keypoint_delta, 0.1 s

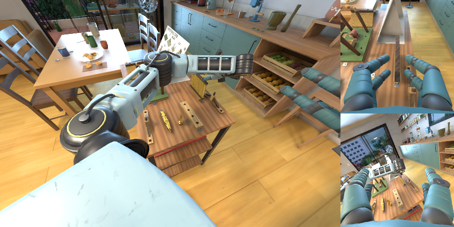R 290 150 177, -9 7 99, 92 38 5, 112, tips 19 -66 131, 19 66 131, -19 66 131, -19 -66 131. L 196 352 568, -30 61 73, 92 1 38, 30, tips 18 23 131, 19 -23 131, -19 -23 131, -19 23 131. Base. Head 49 50. Camera 537, 0 77 64, 100 0 0

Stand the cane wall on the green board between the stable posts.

R500500500500500500500500500 L501506500504500502495500498i500500500m500500500r500499500 B500500500
